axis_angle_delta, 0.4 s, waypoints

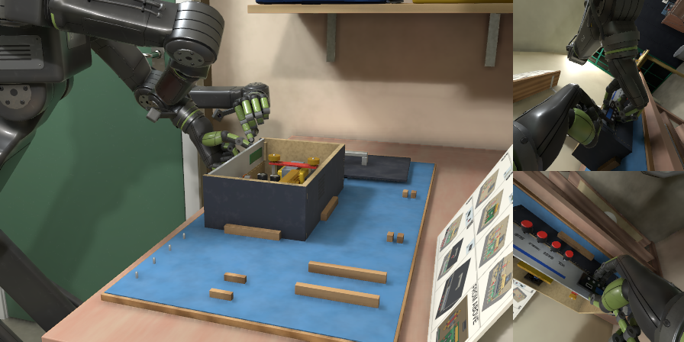R 444 -89 81, 91 -42 -1, -2 -1 -100, 22, tips 16 27 124, 24 64 126, 6 64 125, -10 43 56, -22 41 51. L 459 -34 106, 13 -78 -61, 35 61 -71, 0, tips 21 -44 81, 17 -48 125, 6 -44 75, -10 -40 66, -22 -39 60. Base. Camera 384 -1222 390, 7 95 -29, 100 -7 -1

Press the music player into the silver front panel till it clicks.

right position: 0.3 -0.2 0.0; rotation: -0.08 0.12 -0.99 0.1; gripper: 0.7; thumb: 0.2 2.0 -0.6; index: -0.2 -0.9 -0.3; middle: 0.0 -0.9 -0.3; ring: 0.0 0.0 0.0; little: 0.1 0.0 0.0
left position: -0.3 -0.5 -0.7; rotation: 0.77 0.60 -0.21 0.3; thumb: 0.0 0.0 0.1; index: 0.0 0.0 0.0; middle: 0.0 0.0 0.0; ring: 0.0 0.0 0.0; little: 0.0 0.0 0.0
base: 0.0 0.0 0.0
